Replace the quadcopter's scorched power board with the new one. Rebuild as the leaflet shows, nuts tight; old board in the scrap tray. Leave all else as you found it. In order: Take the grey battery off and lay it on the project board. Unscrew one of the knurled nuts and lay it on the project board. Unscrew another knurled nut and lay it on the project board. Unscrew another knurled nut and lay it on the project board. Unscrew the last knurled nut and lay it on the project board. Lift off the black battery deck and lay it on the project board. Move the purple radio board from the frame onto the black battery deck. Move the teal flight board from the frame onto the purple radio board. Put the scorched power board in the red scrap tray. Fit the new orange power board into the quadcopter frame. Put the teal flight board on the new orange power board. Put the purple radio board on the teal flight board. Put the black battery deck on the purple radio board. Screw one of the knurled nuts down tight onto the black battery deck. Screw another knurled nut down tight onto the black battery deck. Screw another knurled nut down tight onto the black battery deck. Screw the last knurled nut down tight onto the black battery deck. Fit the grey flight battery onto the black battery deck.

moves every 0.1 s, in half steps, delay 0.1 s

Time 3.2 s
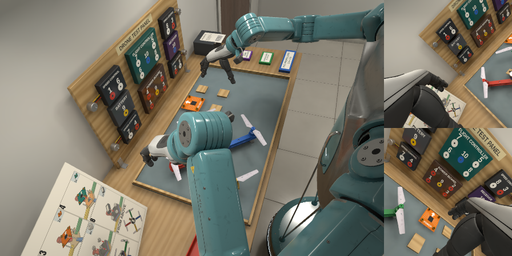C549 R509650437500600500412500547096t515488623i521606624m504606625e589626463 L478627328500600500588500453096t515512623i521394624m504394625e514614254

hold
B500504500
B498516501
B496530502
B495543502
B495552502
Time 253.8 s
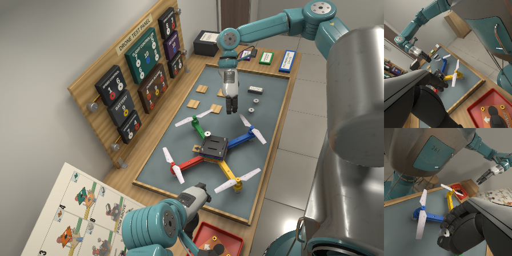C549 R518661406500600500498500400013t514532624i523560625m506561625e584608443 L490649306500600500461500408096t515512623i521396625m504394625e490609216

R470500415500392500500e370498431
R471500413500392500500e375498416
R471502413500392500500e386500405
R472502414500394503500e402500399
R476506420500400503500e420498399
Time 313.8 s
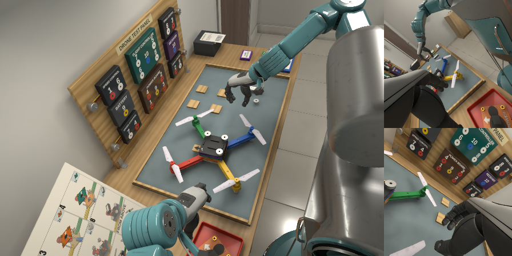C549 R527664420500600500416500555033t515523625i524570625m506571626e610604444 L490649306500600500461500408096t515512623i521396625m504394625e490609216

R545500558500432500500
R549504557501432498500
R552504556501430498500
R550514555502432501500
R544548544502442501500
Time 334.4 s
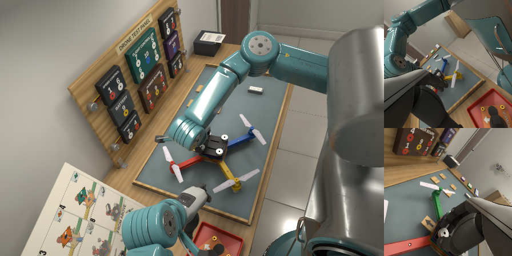C549 R491669374500600500534500594017t514530624i524562626m506563625e534602396 L490649306500600500461500408096t515512623i521396625m504394625e490608216

Rt501495500i500507500m500506500
hold
Rt501497500i500504500m501504500
Rt500498500
R500500500500486500500
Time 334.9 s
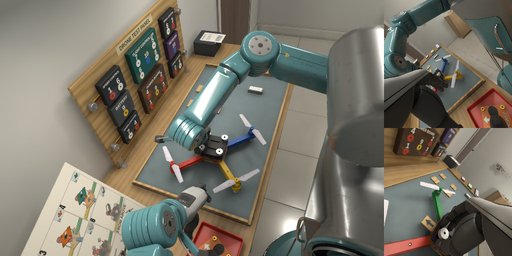C549 R491669374500600500534500594029t515525624i523569625m506569625e534602396 L490649306500600500461500408096t515512623i521396625m504394625e490608216

R500498500500444500500
R502496501500406500500e528466542
R503496500500390500500
R503498500500388500500
R502498501500388500500e553482571
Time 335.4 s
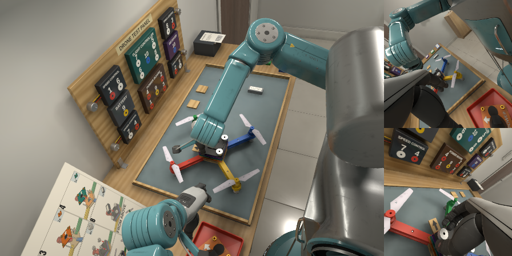C549 R492669374500600501475499597030t515524624i524569625m507569625e539597404 L490649306500600500461500408096t515512623i521396625m504394625e490608216

R502500501500388500500
R502500501498388499500e570502582
R502502501500388497500
R500500503501390498500e567510564
R500500503500396500500e556498542 Le500500500
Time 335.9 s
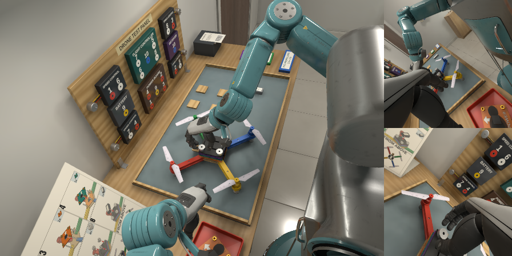C549 R492669374500600501401500516030t515524624i524569625m507569625e559596427 L490649306500600500461500408096t515512623i521396625m504394625e490608216

R499500502497412500500
R497500503498428499500
R496500505498434499500t500501500i500499500
R496500502500434500500t500505500i500495500m500496500e504562524
R497502500500432500500e495596525
